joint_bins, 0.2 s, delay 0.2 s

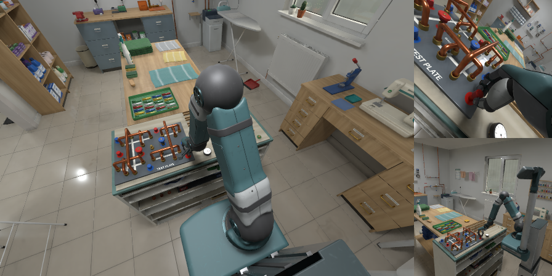R joints -8 30 134 -22 0, 501 74 66, 0 0 -100, 99 14 0, 14, tips 15 31 124, 24 62 125, 6 58 125. Torso joints 727. Base. Head -21 51. Camera 11 147 792, 58 -22 -78, -35 -94 0

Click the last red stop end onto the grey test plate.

128 129 128 126 128 1 128 128 128 128 128 128 128 128 128 128 128 128 128 128 128
